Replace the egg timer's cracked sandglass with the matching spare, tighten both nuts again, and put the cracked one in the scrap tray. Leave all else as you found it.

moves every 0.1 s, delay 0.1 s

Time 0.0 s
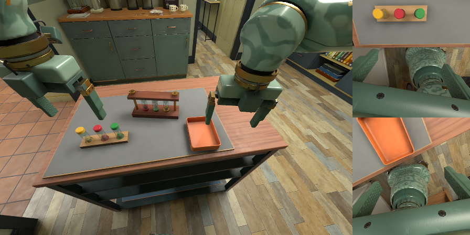C548 R537572305500600500600500491110e604512277 L442561301500600499600500492110e380504264

hold
L500499499 B501501506
B503505521
L499500500 B505509539
B506511548
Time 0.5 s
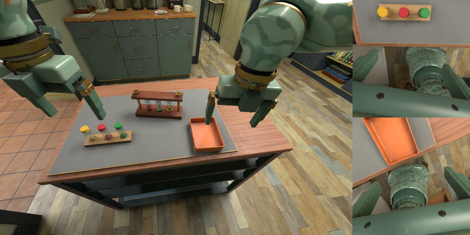C548 R537572305499600501600501491110e605512276 L442560301499600499600501492110e381504265

R498499499 B506510545
B504507531
hold
hold
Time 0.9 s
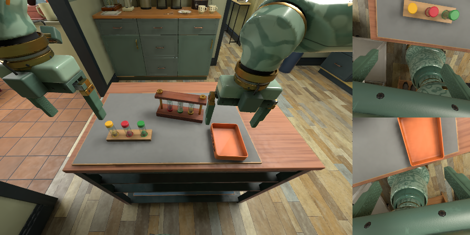C548 R537572305500600500600500491110e605512277 L442561301500600499600500492110e381504264

hold
hold
hold
hold
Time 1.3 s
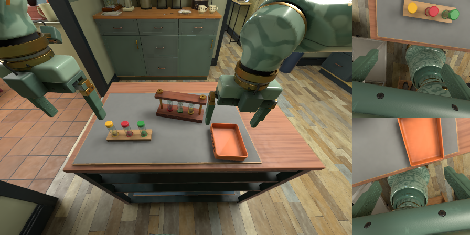C548 R537572305500600500600500491110e604512277 L442561301500600499600500492110e380504264

hold
R499500505500511500500 L505501506500507500500e504504510
R496501512500524500460 L511504515500515500460e508508521
R494502521500538500460 L519507526500525500460e514515534
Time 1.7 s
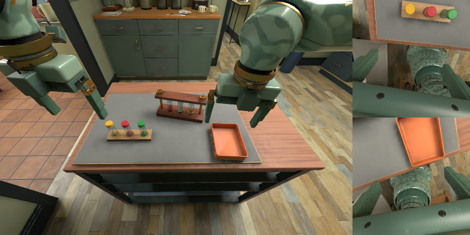C548 R537572307500600500598500481109e604512278 L444561302500600499599500485110e381505266

R493503526500549500460 L525509534500534500460
R493503529500554500476 L528510538500539499472
R493502529500555500500 L529509539501540499500
R492502529501556500500 L529510540501540499500
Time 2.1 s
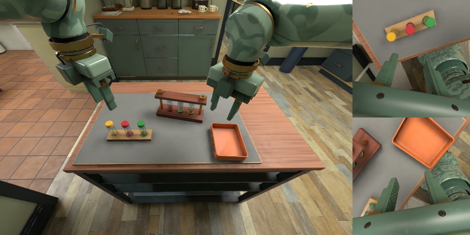C548 R534573318500600500563500422046e598515282 L454565316500600498580499441045e389510280

R492503529501556500500 L529510540501540500500
R492503529501556500500 L529510540502541500500
R492502529500556499500 L529509539502540499500
R492502529500557499500 L530510539501540499500
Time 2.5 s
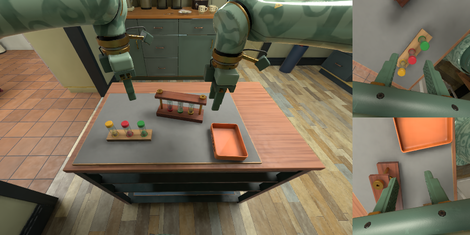C548 R531574330500600500486500401046e591518287 L466569333500600499534499406045e403517294

R492503529501556500500 L529510540501540500500
R493502529501556500500 L529510540502541500500
R493502528501554499500 L528509538502538499500
R494501522501544499500 L521507529502530499500
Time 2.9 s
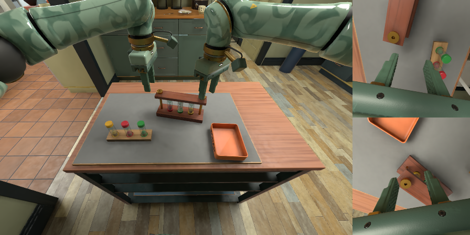C548 R528575342500600499419499442046e581521292 L478574349500600498478499403045e420527304

R495501516501532500500 L515504520502521500500
R497500508501517500500 L508501511502511500500
hold
hold
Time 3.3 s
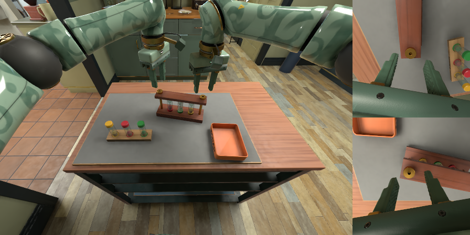C548 R526576348500600500403500478046e574523294 L484576357501600499453500411045e433532307

hold
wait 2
R500499499
L500498499
hold
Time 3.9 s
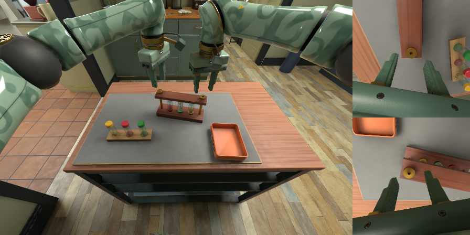C548 R526576348500600500403500477046e574523294 L484576357501600500454500411045e432532307

R500499499
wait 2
R501500499500510500500 L500501499500512501500
R501502499500521500500 L500503499500525501500
R501504500500535500500 L500506499500539500500
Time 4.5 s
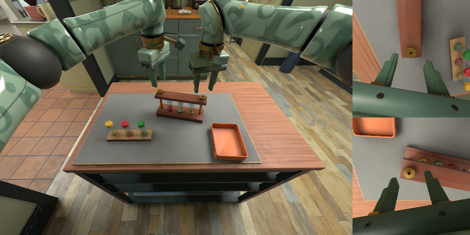C548 R526576348500600500402500482046e575523294 L484576357500600500449500414045e433532307

R501505501500546500500 L500508499500550500500
R502506501500551500500 L499509499500555500500
R502506500501553499500 L500509500501558501500
R502506500501553499500 L500509500501557500500
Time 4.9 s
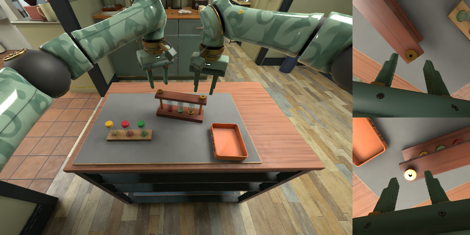C548 R527578348500600500409500541046e575526295 L484579357500600499407500464045e433539308

R501506500501553500500 L500509499500558500500
R501507500500553500500 L500510499500557500500
R500508499500552500492 L500510499500557500492
R500509499500553500500 L500510499500557500500
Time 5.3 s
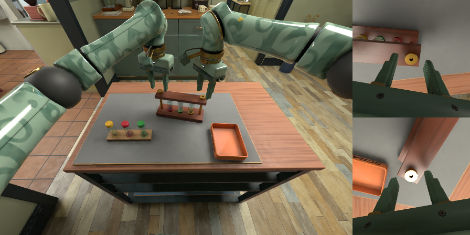C548 R527581349500600501462499593046e576529295 L484583357500600499411500545045e435547308

R500509499500551500500 L500509499500556500500
R500507500500541500500e501513501 L500507499501545500500
R499505500500529500500 L500505500501533500500
R499502499500515500500 L500502500500517500500
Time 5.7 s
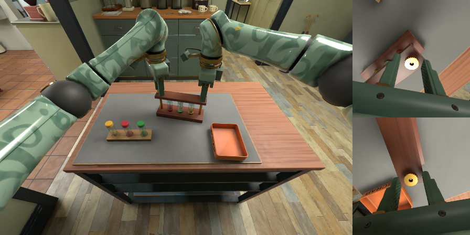C548 R527585349500600500531500595038e577534296 L484587357500600499466501594037e437555307

R500500499 L500500499
hold
hold
R500500499 L500499500
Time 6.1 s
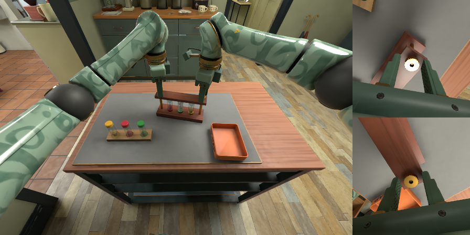C548 R527585349500600500543500590038e577535296 L484587357500600499481501598037e438556307

R500501499501500500462 L500499501501500500462
hold
hold
hold
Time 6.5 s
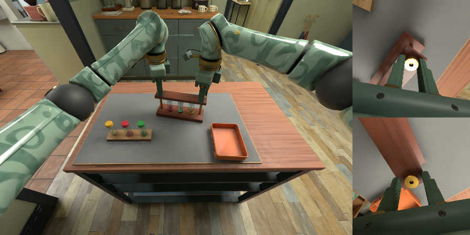C548 R527586349500600501543499590038e577536296 L484587357500600500481500598022e438556307

hold
hold
R500499499500499500500 L500499499499499500500
R500499499500494500500 L500499499499494500500
R500499499500488500500 L500499499499488500500
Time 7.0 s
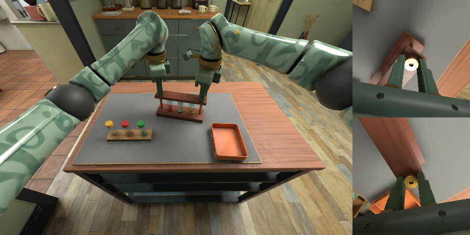C548 R527586349500600501543499590022e577536296 L484587357500600500481500598022e438556307

R500499499500480500500 L500499499500480500500
R500499499500473500500 L500499499500472500500
R500499499499460500500 L500499499499460500500
R500499499499449500500 L500499499499450500500
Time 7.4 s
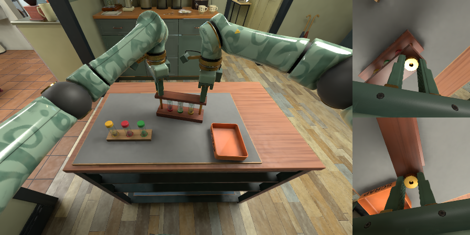C548 R527586349500600501517499598022e577535296 L484587357499600500455500589022e437554307

R500499499500444500500 L500499499500444500500
R500499499500442500500 L500499499500442500500
R500499499500443499500 L500499500500443500500
R500499499500443499500 L500499500500443500500
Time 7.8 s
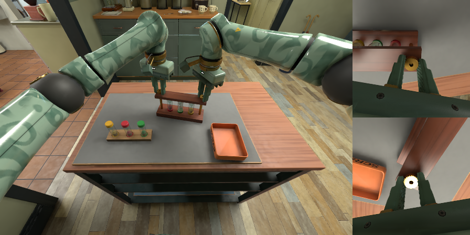C548 R527586349500600501452499588022e577532295 L484587357499600500409499542022e434549307

R500499499500442499500 L500499500500442499500
R500499499500442499500 L500499499500442499500
R500499499500442499500 L500499500500443499500
R501499499500443499500 L500499500500443500500
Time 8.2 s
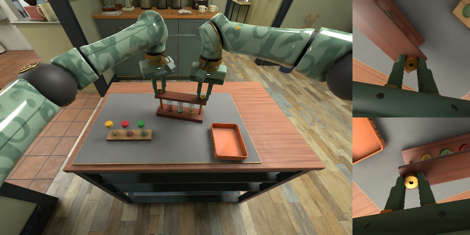C548 R527586349499600501401499514022e577529295 L484587357499600499412499452022e433544308

R501499499500443499500 L500499500500443500500
R500499499500443499500 L500499500501443500500
R500499499501442500500 L500499499501442500500
R500499499501442500500 L500500499501442500500
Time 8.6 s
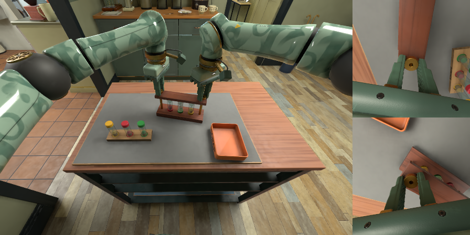C548 R527586349500600500422500437022e576527295 L484587357499600499475499403022e432539307

R501499500500442500500 L500500500500443500500
R501500500500442500500 L500500500500443500500
R500499500501443500500 L500500500500442500500
R500499499501443500500 L500500499501443500500
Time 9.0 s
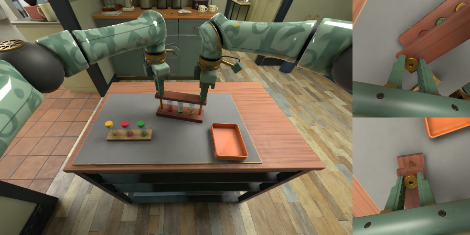C548 R527586349500600500496500400022e575525295 L484587357500600499556499417022e432534307

R500499500501442500500 L500500499500442500500
R500499500500442501500 L500500500500442501500
R501500500500443501500 L500500500500443501500
R500499499501443501500 L500500499500443501500
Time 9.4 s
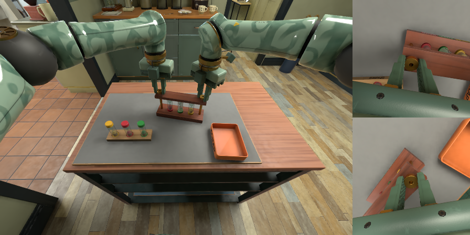C548 R527586349500600501563500422022e575524294 L484587357500600499597500475022e433529306

R500499499500448501500 L500500499500448501500
R500499499500456501512 L500500499500457501512e505487497
R500499499500474501500 L500500499500474501500
R500499500500490501500
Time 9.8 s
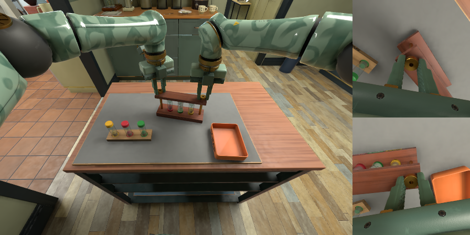C548 R527586349501600501600499495028e575523294 L484587357500600499583500556028e434524306

R500500500
R500500499500503500500 L500499500500503500500
R500500499500518500500 L500499500500518500500
R500499499500534500500 L500499499500534500500
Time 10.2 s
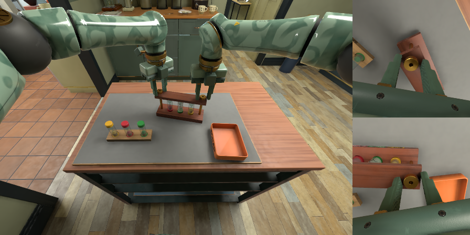C548 R527586349500600501600500503034e575523294 L484588357499600499579501562034e435523305

R500499500500547500500 L500499499500547500500
R500499500500554500500e502506501 L500499499500554500500
R500499499500557500500 L500500499500557500500
R500500499500558500500 L500500500500558500500
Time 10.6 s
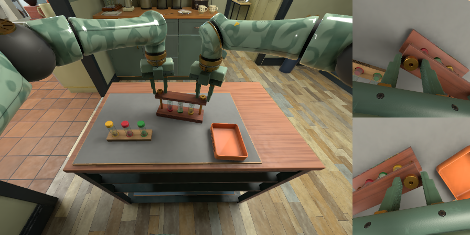C548 R527586349500600501583500445034e575524294 L484587357499600499600501505034e433527306

R500500499500558500500 L500499500500558500500
R500499499500558500500 L500499499500558500500
R500499500500557500500 L500500499500556500500
R500499500500557500500 L500500499500557500500e499510501
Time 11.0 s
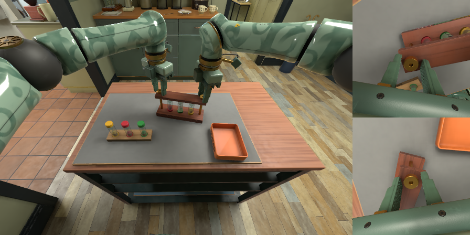C548 R527586349500600500515500401034e576526295 L484587357499600499570500429034e432533307

R500499499500558500500 L500500500500558500500
R500499499500557499500 L500499500500557500500
R500499499500557499500 L500499499500557500500
R499500499501558500500 L500499499501558500500
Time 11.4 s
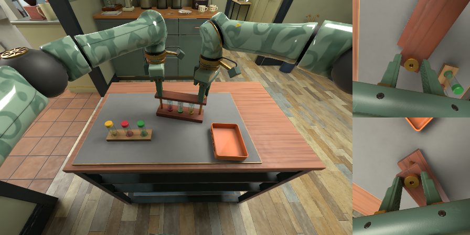C548 R527585348500600500437500422034e576527295 L484587357500600499496499400034e432538307

R500500500501558500500 L500500499501558500500
R500499500500557500500 L500500499500557500500
R500499499500557500500 L500500499500557500500
R500500499500558500500 L500500499500557500500
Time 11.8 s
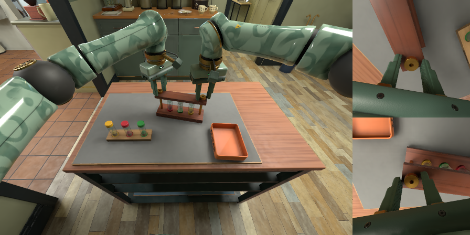C548 R527585349500600501400500494034e576528295 L484587357500600499423499436034e433543308

R500499499500557500500 L500499499501557500500
R500499499500557500500 L500499500501557500500
R500499500500558500500 L500500499500558500500
R500500500500558500500 L500500499500557501500
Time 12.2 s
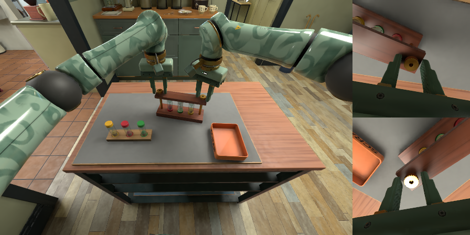C548 R527585348500600501422500562034e577530295 L484587357500600500400500504034e434549307

R500500499500558500500 L500499499500558500500
R500499499500556500500 L500499499500557500500
R500499499500551500500e500509501 L500499500500551500500
R500499500500544500500 L500500500500543500500
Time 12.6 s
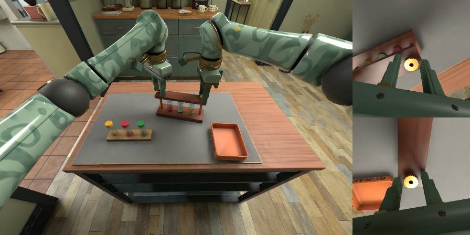C548 R527585348500600501493499600034e577533295 L484587357500600499436500576034e437553307

R500500499500527500500 L500500499500526500500
hold
hold
L500499500500500500500
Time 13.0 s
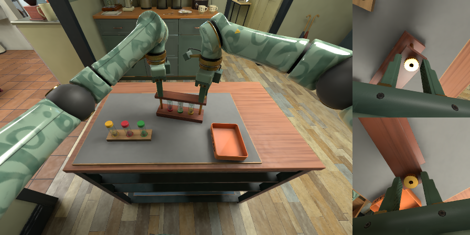C548 R527586348500600501543499590034e577535296 L484587357500600499481501598034e438556307

R500499500
hold
R500499499500500500482 L500499499501500500482
R500499499
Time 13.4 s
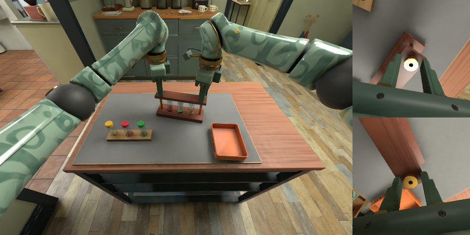C548 R527586349500600501543499590034e577535296 L484587357500600499482501598034e439556307

hold
hold
R500499499500497500500 L500499499500497500500
R500499499500483500500 L500499499500482500500
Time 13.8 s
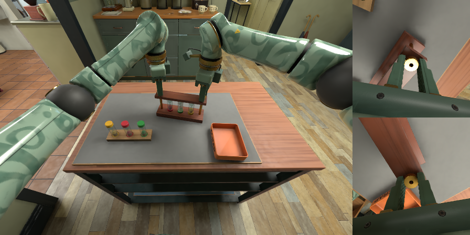C548 R527586349500600501543499590023e577535296 L484587357500600500482500598022e438556307

R500499499500466500500 L500499499500466500500
R500499499500453500500 L500499500500453500500
R500499499500446500500 L500499500500446500500
R500499499500443500500 L500499500500443500500
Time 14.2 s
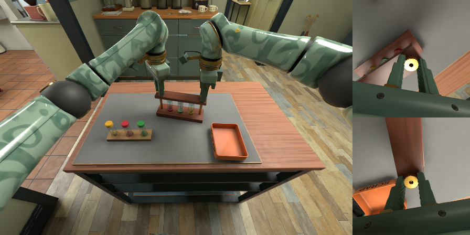C548 R527586349500600501512499599023e577534296 L484587357499600500451500587022e437553307

R500499499500443500500 L500499499500443500500
R500499499500442500500 L500499499500442500500
R500499499500442500500 L500499499500442500500
R500499499500443500500 L500499499500443500500
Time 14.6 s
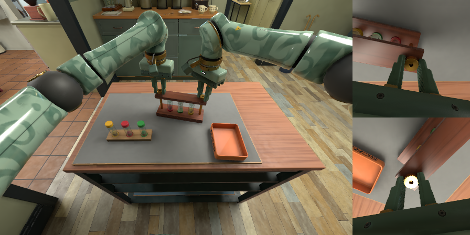C548 R527586349500600501428499569023e577531295 L484587357499600500401499512022e434548307

R500499499500442500500 L500499499500443500500
R500499499500442500500 L501499499500443500500
R500499499500443500500 L501499500500443500500
R500499499500443500500 L501499500500443500500
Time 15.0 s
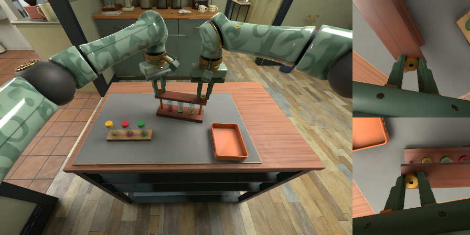C548 R527585349500600501400500493023e577528295 L484587357499600499424499435022e433543308

R500499499500442500500 L500499500500442500500
R500499499500442500500 L500499499501442500500
R500499499500443500500 L500499499501443500500
R500499499500442500500 L500499500500443500500
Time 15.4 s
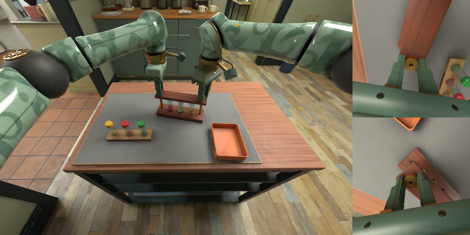C548 R527585349500600501438500422023e576526295 L484587357499600499497499400022e432537307

R500499499500442500500 L500499500500442500500
R500499499500443500500 L500499500501442500500
R500499499500443500500 L500499499501443500500
R500499499500443500500 L500500499501443500500
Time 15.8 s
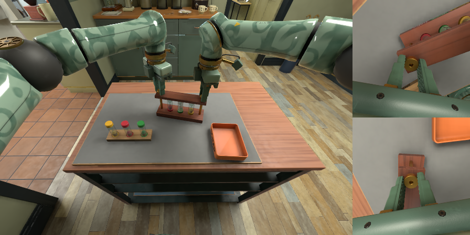C548 R527585349500600501516501401023e575525294 L484587357499600499572500431022e432532307

R500499499500442500500 L500500499500442500500
R500499499500442500500 L500500499500442500500
R500499499500443500500 L500500499500443500500
R500499499500448500500 L500500499500448500500e505484497
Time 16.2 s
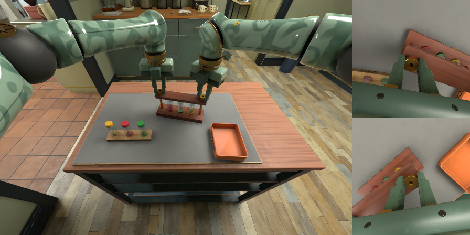C548 R527585349500600501583500445023e575523294 L484587357500600499600500506022e433528306

R500499499500456500511 L500500499500457500511
R500499499500473500500 L500500499500473500500
R500499500500490500500 L500499500
hold
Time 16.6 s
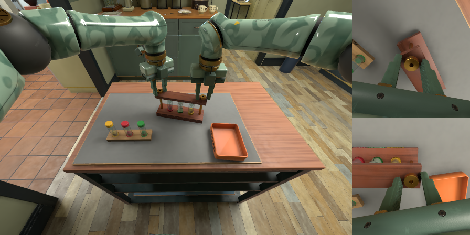C548 R527585348500600501600500501034e575522294 L484588357500600499580501560033e434523305

R500500499500503500500 L500499500500503500500
R500500499500517500500 L500499499500518500500
R500499500500534500500 L500499499500534500500
R500499500500548500500 L500499499500547500500
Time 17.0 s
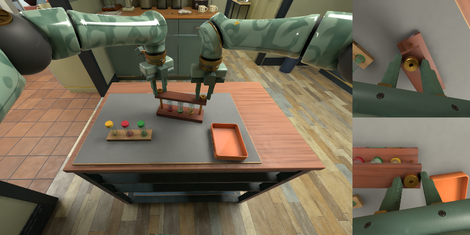C548 R527585349500600501600500495034e575523294 L484587357500600499583501555033e434523305

R500500499500554500500 L500499500501554500500
R500500499500557500500e503505500 L500499499501558500500
R500499499500558500500 L500499499500558501500
R500499499500559500500 L500500499500558501500
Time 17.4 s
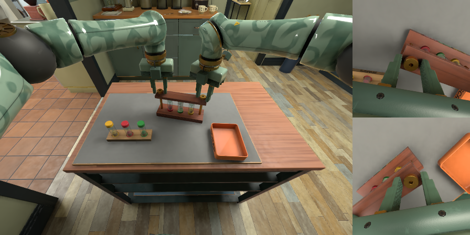C548 R527585349500600501571500429034e575524294 L484587357500600500599500485033e432529306

R500499500501558500500 L500500499500557500500
R500499500501557500500 L499500499500557500500
R500499499500557500500 L500499499500558500500
R500500499500557500500 L501499500500557500500
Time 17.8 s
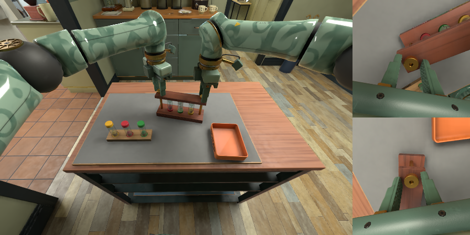C548 R527585349500600501494501400034e576525294 L484587357500600500555500416033e432535307

R500500499500558500500 L500499500500558500500
R500499499500558500500 L500500499500558500500
R500499500500558500500 L500500499501557501500e501509500
R500499500500557500500 L500499499501557500500
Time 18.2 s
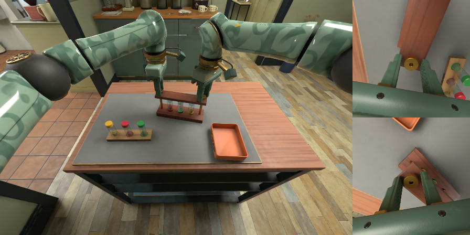C548 R527585348500600501422500437034e576526295 L484587357500600499475499403033e432540307

R500499499500557500500e502508501 L500499499500557500500
R500499499500558500500 L500500499500557500500
R500500499500557500500 L501500500500557500500
R500500499500557499500 L500499500500557500500
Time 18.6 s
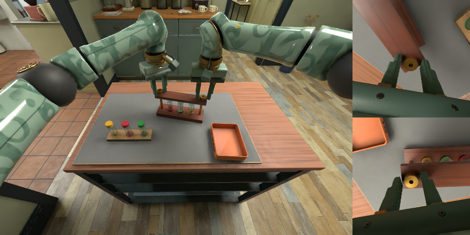C548 R527585349500600500401499516034e577529295 L484587357500600499411499454033e433545308

R499499499500558499500 L500499499501558500500
R499499500501557500500 L500500499501557500500
R500500499500557500500 L500499499500557501500
R501499499500558500500 L500499499500557501500
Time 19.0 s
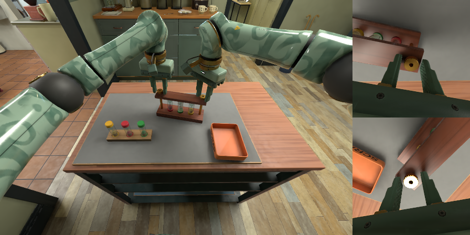C548 R527585349500600501444499583034e577531295 L484587357500600500406500534033e435550307

R500499500500557500500 L500500499500556500500
R499499500500552500500 L499500500500552500500
R500500499500543500500 L500499500500543500500
R500499499500526500500 L501499499500526500500
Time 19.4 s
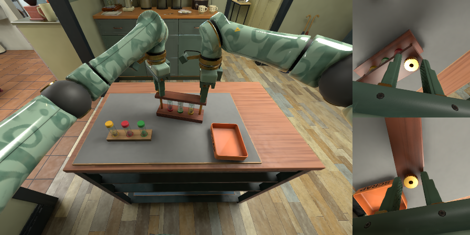C548 R527585349500600500521500598034e577534296 L484587357499600500459500591033e438554307

R500499499500510500500 L500499499500510500500
hold
L500499499
R500500499500499500483 L500500499500499500483
